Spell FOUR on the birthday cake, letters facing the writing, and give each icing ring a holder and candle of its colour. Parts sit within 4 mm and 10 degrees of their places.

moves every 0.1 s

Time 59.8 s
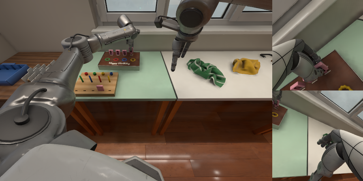C548 R541558350500600500543500590104t509490633i525612635m507613635r489613631e608509286 L488594456500600499491499400007t516462634i526439635m506439635r489453560e433550358

L502503506501494501500t498485495
Lt498485495
L500499498t498485495
L501498498500500500500t498485495
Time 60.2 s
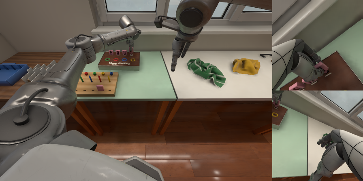C548 R541558349500600500543500590104t509490633i525612635m507613635r489613631e608508286 L488595458500600500497500400007t516462634i526439635m506439635r489453560e437550358

Lt498485495i498510496
Lt498485495m500507496
L500499499t498485495
L500500499501499500500t498485495i498509497m500507497
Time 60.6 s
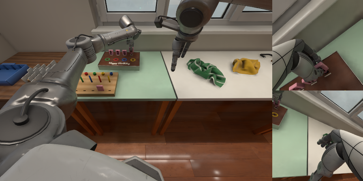C548 R541558350500600500543500590104t509490633i525612635m507613635r489613631e608509286 L488595459500600500497500400007t516462634i525439635m506439635r489453560e437550358

L501501499t497485495m500506497
L501503498500500500500t497485495
L500504498t497485495
L500504498t497485495
